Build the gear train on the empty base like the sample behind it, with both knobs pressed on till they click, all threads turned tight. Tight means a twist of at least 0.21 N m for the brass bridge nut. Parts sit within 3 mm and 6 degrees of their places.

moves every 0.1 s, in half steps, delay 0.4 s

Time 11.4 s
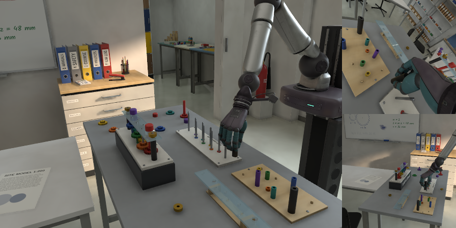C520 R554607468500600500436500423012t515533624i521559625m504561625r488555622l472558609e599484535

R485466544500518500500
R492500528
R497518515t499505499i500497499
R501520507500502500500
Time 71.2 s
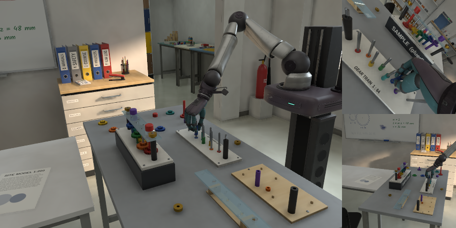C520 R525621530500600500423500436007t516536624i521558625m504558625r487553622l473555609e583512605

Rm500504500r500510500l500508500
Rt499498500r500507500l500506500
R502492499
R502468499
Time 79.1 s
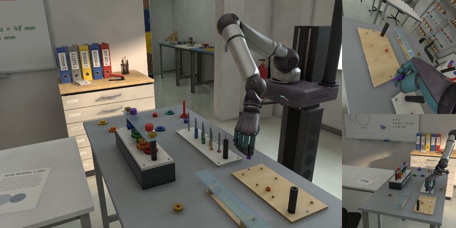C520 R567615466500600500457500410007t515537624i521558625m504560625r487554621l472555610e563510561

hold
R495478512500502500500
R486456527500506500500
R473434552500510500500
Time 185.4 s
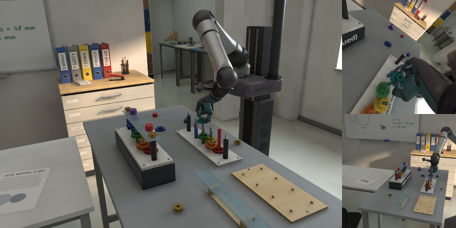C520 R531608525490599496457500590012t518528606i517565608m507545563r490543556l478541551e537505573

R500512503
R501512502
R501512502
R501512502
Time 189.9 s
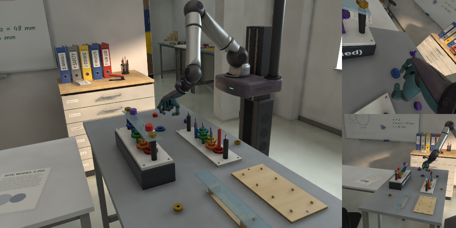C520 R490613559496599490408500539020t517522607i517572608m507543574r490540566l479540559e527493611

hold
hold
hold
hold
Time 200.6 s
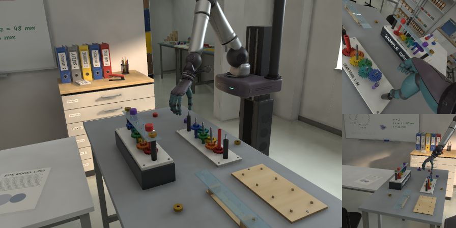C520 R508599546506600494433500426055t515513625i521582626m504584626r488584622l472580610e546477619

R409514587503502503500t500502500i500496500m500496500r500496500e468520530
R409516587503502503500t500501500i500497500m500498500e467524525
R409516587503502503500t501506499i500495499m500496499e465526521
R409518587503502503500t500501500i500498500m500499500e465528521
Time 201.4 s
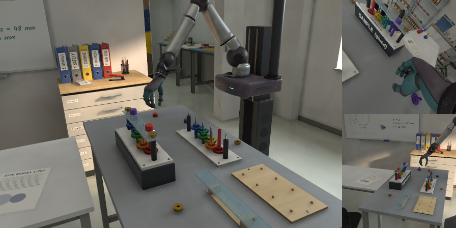C520 R474602577504600497430500428024t515528624i521566625m504567625r488567622l472570609e536484630

R413522583501504504500e456546519
R421532577e454550520
R443540556503502503500e457550520
R464542535e466542518
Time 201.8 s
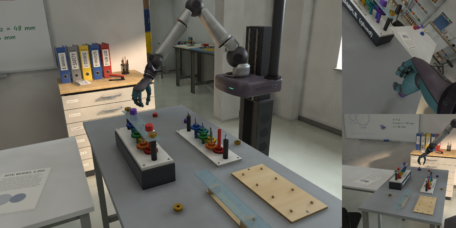C520 R457606592502600499430500429024t515528624i521566625m504567626r488567622l472570609e529490633

R486528514e479528512
R497514505e491514505
hold
hold
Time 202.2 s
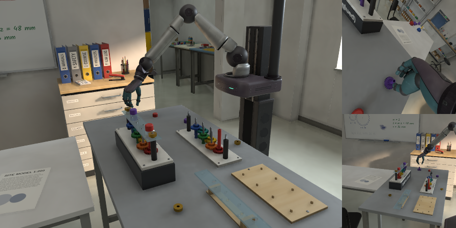C520 R444612604500600500428500430025t515527625i521566625m504567626r488567622l472570609e522498637

hold
hold
hold
R503498497
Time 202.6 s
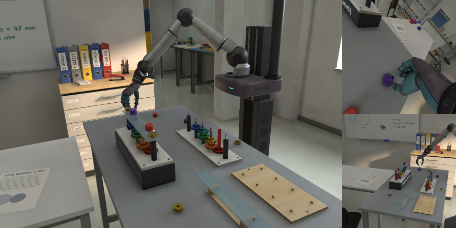C520 R442615606500600500428500430025t515527625i521566625m504567626r488567622l472570609e521500637

hold
hold
R502498499
hold
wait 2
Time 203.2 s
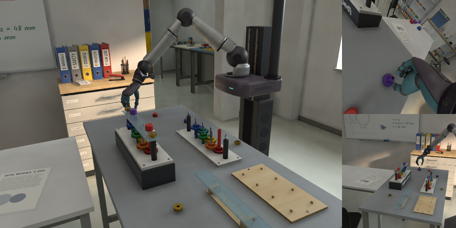C520 R442615605500600500428500430025t515527625i521566625m504567626r488567622l472570609e521500637

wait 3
R505514493
R505530488
R505544488
R504546492t500506500i500496501m500494500r500495500l500495500
R502532496
R502516499i500495500m500494500r500494500l501494500
R503504500t500505500i500493500m500494500r500494500l501494500
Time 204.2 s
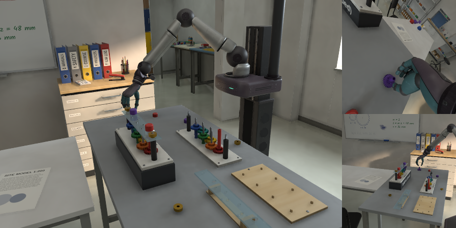C520 R443618604500600500428500430025t515527625i521566625m504567626r488567622l472570609e519503638

Rt500505500i500493500m500494500r500494500l500494500
Rt500503500i500497500m500498500l500495500
Rt500505498i500497498m500498498r500494500l500493500
Rt501509497i499496498m500498498
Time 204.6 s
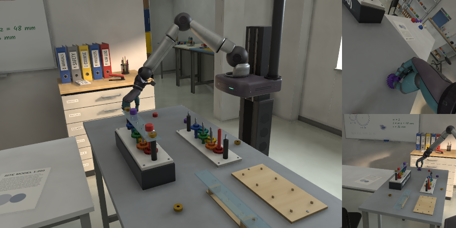C520 R443623603500600500428500430014t515533625i521562626m504561626r488562622l472564609e517506639

R502496499t501510496i499495498m500497498
R502482499m501496499
R500466500t500506498r500499500
R501452502t499504499i500497499
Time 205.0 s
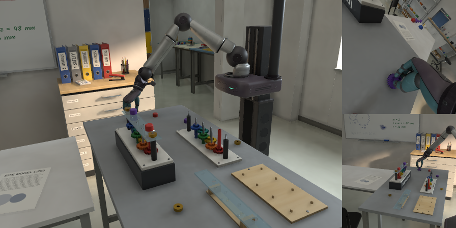C520 R443624603500600500428500430007t515536624i521557625m504558625r488555622l472557610e517506639

R503450500
R503462500
hold
hold
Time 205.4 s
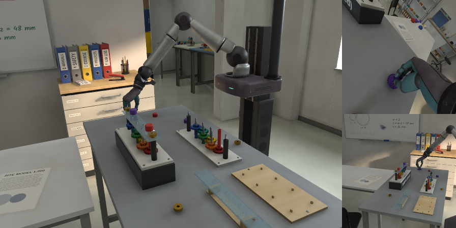C520 R443620603500600500428500430005t516537624i521557625m504558626r488552622l472554610e519503638

hold
hold
hold
B500502500
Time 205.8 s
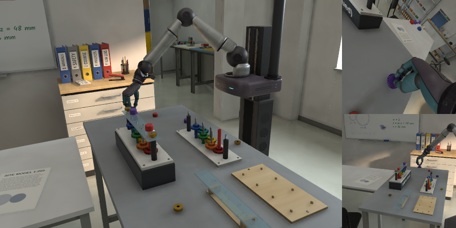C520 R443614603500600500428500430006t516536624i521557625m504558626r488552622l472554610e521500637

Rt499506498 B499509500
Rm500496498 B498519500
B497529500
B496538501
Rt500507498 B495546501
B494553501
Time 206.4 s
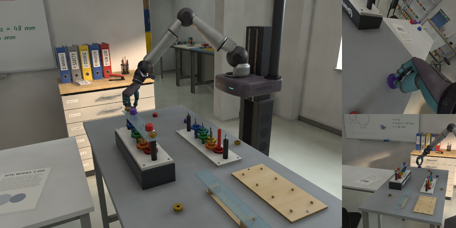C520 R444615602500600500428500430006t515536624i521557625m504558626r488552622l472554610e523500633

B493558501
Ri500497499 B493563501
B493566501
Rt499507498 B492568501
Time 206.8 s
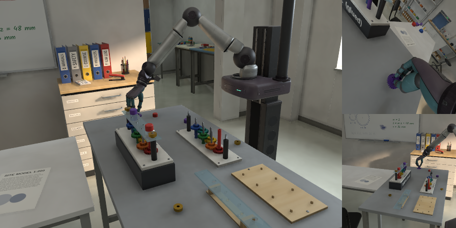C520 R453614586500600500429500430006t515537624i521557625m504558626r488552622l472554610e533500617

Rm500495498 B492568501
B493568500
Rt499508498 B493565500
B493561501
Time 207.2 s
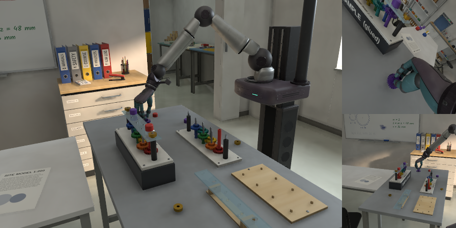C520 R468614562500600500429500430005t516537624i521557625m504558626r488552622l472554610e548500592

B494556501
B495550501
B495542501
B496533501
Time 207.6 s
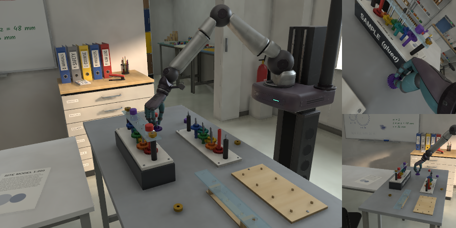C520 R483614536500600500429500430005t515537624i521557625m503558626r488552622l472554610e563500568

B497524500
B498515500
hold
hold
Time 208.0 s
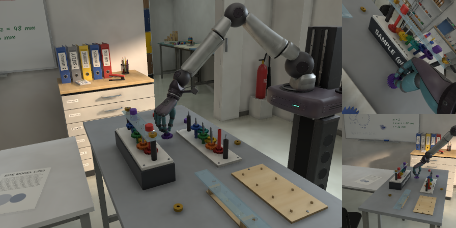C520 R494614518500600500429500430005t515537624i521557625m503558626r488552622l472554610e572500552

hold
hold
hold
hold
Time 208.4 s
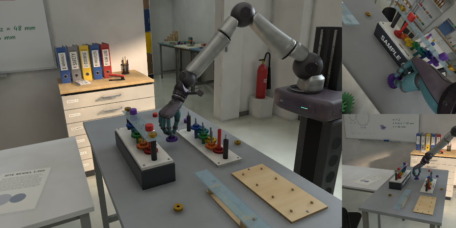C520 R497614514500600500429500430005t515537624i521557625m503558626r488552622l472554610e575500548

hold
R504496502
R516484513
R530468527500502500500
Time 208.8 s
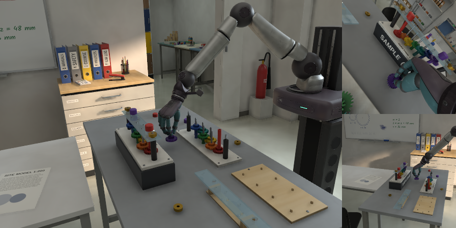C520 R497614514500600500429500429005t515537624i521557625m503558626r488552622l472554610e575500549

R549448543500504500500
R563434554500506500500
R573428562500508500500
R576432566500508500500m501494497
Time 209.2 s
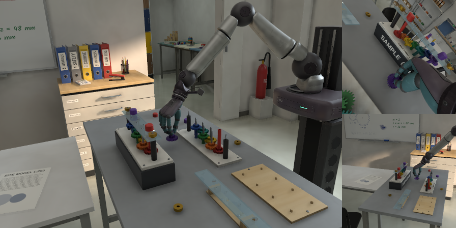C520 R499612516500600500429500430005t515537624i521557625m503558626r488552622l472554610e577497550

R578438568499506498500
R576448566499506498500
R567466558499506498500
R554490546
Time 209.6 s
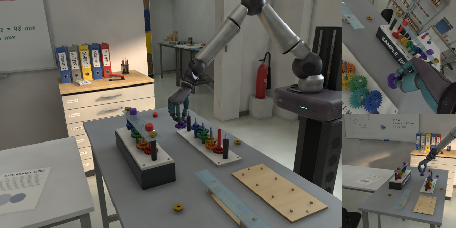C520 R511600527499600500426500433005t515537624i521557625m504558626r488552622l472554610e590486555

R534512529502502499500
R518526516
R508522506
hold
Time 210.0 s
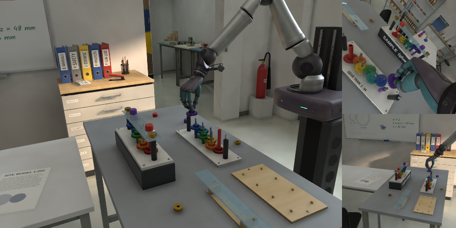C520 R523593537500600499423499436005t515537624i521557625m504558625r488552622l472554610e603478558

hold
hold
hold
hold
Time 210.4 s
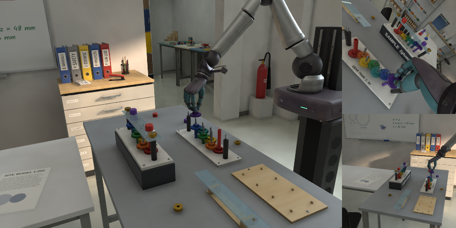C520 R525597539500600500423500436005t515537624i521557625m504558625r488552622l472554610e602479560

hold
R503500500500498500500e497500497
R504504499498490501500e493504501
R504508499498488501500
R504510499
R503512500
R503512500
R503514500
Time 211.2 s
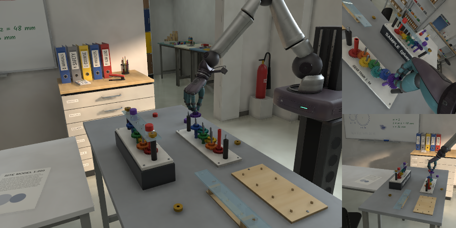C520 R525598539500600500425500433005t515537624i521557625m504558625r488552622l472554610e601480560

R503512500
R504512499
R503512500
R503512500
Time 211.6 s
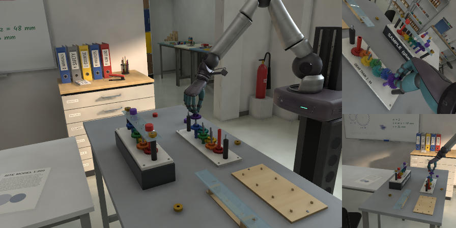C520 R525600539500600500427500432005t515537624i521557625m504558625r488552622l472554610e600481562

R503512500
R503512500
R503514500
R503514500
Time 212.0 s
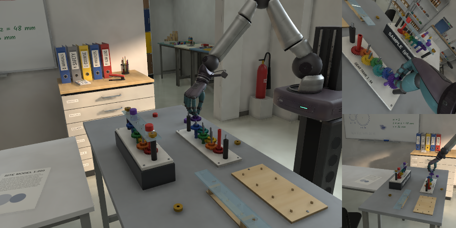C520 R525603539500600500427500432005t515537624i521557625m504558625r488552622l472554610e598483563

R503512500
R504508499
R504504499
hold
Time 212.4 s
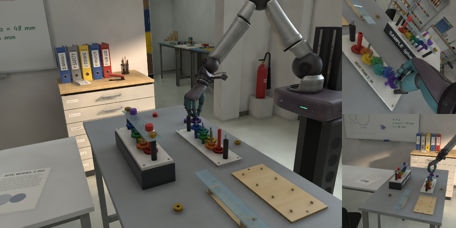C520 R525605539500600500427500432005t515537624i521556625m504558625r488552622l472554610e597484565

R503500500
hold
hold
hold
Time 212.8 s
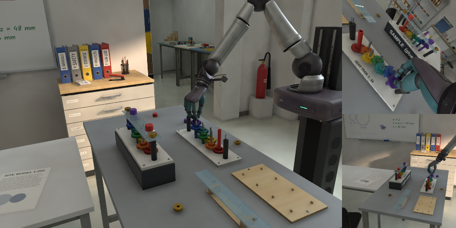C520 R525607539500600500427500432005t515537624i521556625m504558625r488552622l472554610e596485566

hold
R503498500t499505498i500499500m500496498
R503496500t500501500i500499500m500499500
Rt500498500i500502500m500502500r500502500l500502500
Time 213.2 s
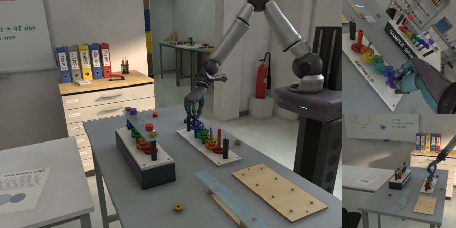C520 R525607539500600500427500432005t515537624i521556625m504558625r488552622l472554610e596485566

Rt500496500i500504500m500504500r500504500l500504500
Rt500494500i500506500m500506500r500509500l500508500
Rt500494500i500506500m500505500r500510500l499511500
R502498499t500496500i500503500m500502500r500509500l500508500
Rr500505500l500505500
R502494499
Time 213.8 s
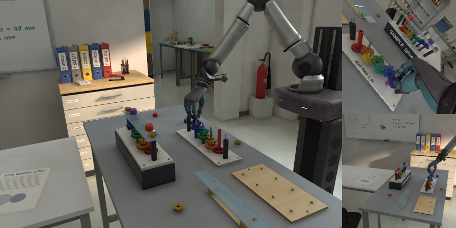C520 R526607539500600500427500432011t515534624i521559625m504561625r488555622l472557609e597485566

R503472500
R503446500t500494500i500506500m500506500r500505500l500506500
R504432489t500482500i500518500m500517500r500513500l499517500
R505434475500502500500t500478500i499523500m500521500r500520500l500519500
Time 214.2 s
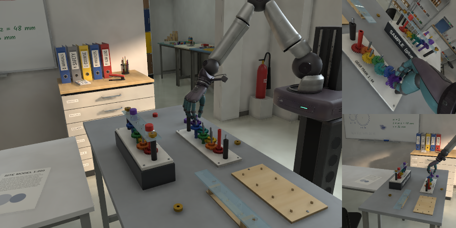C520 R526606539500600500427500432019t515530624i522563625m504564626r488565622l472566610e597485566

R509452443499504498500m500517500r500518500l501514500
R512474414499506498500
R517496389499508498500i500502500l501503499
R518510378499508498500l500502499
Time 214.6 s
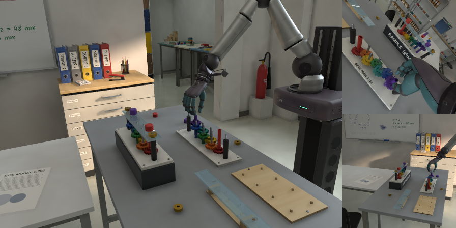C520 R526598538500600500427499432040t515520624i522574626m504574626r488573622l472577610e602479559

R517516374499510498500
R517516374499510498500
R518516372499510498500l500501500
R518516372497508500500
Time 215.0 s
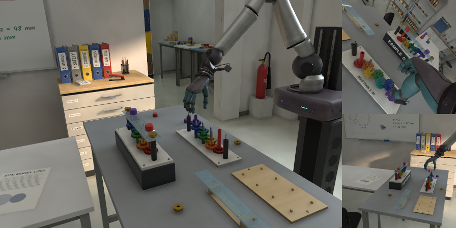C520 R528594522501600499424500435065t515507624i521587625m504587626r488587622l473587609e604476552

R518516372497508500500
R517516374497508500500
R517516374499510498500
R517518374499510498500
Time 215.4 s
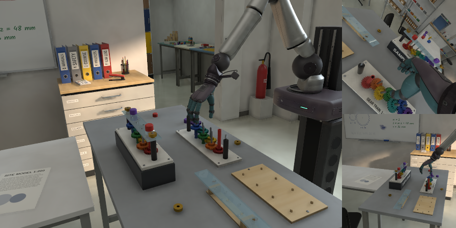C520 R530597499502600498420500440065t515507624i521587625m504587626r488587622l472589609e600477542

R518516372497510500500
R518516372497508500500
R518516375497508500500
R518516372497508500500
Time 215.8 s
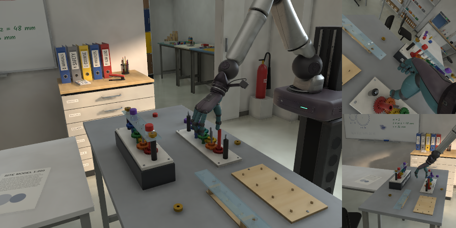C520 R533600476503600497417501444065t515507624i521587625m504587626r488587622l472590609e598479524

R518516372497510500500
R520516371497510500500
R518514372498508501500
R518516372498508501500
